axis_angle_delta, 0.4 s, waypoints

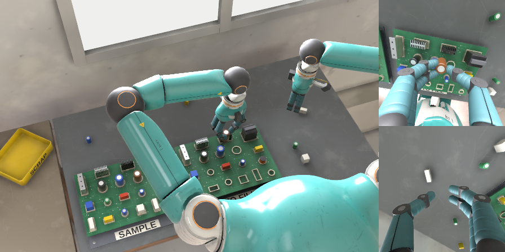R 499 -179 83, 0 1 -100, -82 57 0, 26, tips 0 -22 145, 12 21 147, -12 21 147. L 416 74 112, -1 4 -100, 25 -97 -4, 13, tips 0 16 145, 12 -14 147, -12 -13 146. Base. Camera -328 350 1289, 55 -12 -83, -20 -98 1

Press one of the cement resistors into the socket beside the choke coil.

right position: 1.5 -4.1 -3.1; rotation: -0.10 -0.08 0.99 4.7; gripper: 2.6; thumb: 0.0 0.0 0.0; index: 0.0 0.0 0.0; middle: 0.0 0.0 0.0
left position: -1.9 -3.4 -2.9; rotation: 0.02 0.00 -1.00 6.4; gripper: 0.0; thumb: 0.0 -2.0 -0.9; index: 0.0 1.5 -0.6; middle: 0.0 1.3 -0.6
